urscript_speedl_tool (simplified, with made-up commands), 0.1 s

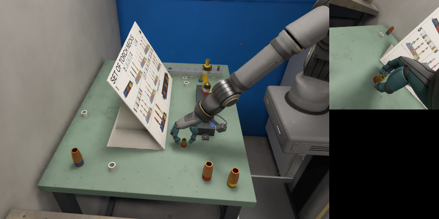R 63 602 561, 0 100 0, -100 0 9, 26, tips 13 20 104, 20 58 105, 5 58 105. Base. Camera 627, 0 64 77, 100 0 0

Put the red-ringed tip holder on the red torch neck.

speedl(in_tool([0.000, 0.000, 0.000, 0.00, 0.00, 0.00]), a=5)
rq_move(194)
set_thumb([0.000, 0.020, 0.000])
set_index([0.000, -0.020, 0.000])
set_middle([0.000, -0.020, 0.000])
set_base([0.000, 0.000, 0.00])
